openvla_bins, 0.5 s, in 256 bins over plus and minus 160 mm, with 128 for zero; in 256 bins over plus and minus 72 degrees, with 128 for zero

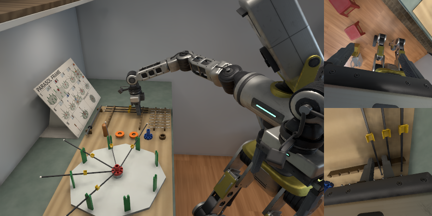R -130 21 1251, 11 85 51, 3 -52 86, 20. L 245 169 470, -3 86 52, -43 -48 77, 110. Base. Camera 701, 3 -86 -52

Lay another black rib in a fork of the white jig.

128 127 128 128 128 128 1 128 128 128 128 128 128 255 128 128 128
